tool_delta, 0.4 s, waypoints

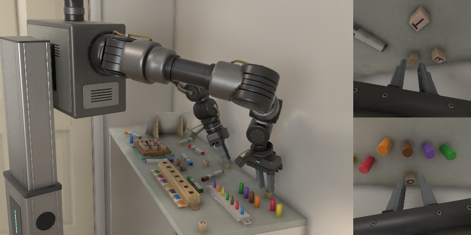R 307 553 1234, 21 96 17, -63 0 78, 29. L 208 557 1493, 42 90 -13, 29 0 96, 25. Base. Camera 597, 1 26 97, 100 -3 0

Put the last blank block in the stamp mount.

R500500500 L506501515500500501500 B500500500
